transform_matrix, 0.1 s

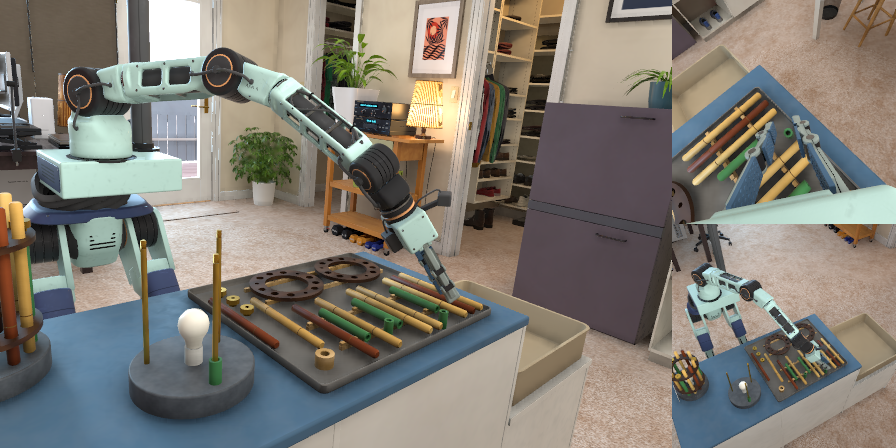R 739 401 791, 28 52 -81, 88 -48 -1, 30. Base. Camera 1232 -363 1131, -71 66 -25, 67 74 7
matrix: 0.392 0.876 0.281 0.739 0.705 -0.483 0.520 0.401 0.591 -0.005 -0.806 0.791; gripper: 0.030
base: 0.000 0.000 0.000

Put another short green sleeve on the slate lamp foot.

matrix: 0.392 0.876 0.282 0.739 0.705 -0.483 0.520 0.400 0.591 -0.005 -0.807 0.788
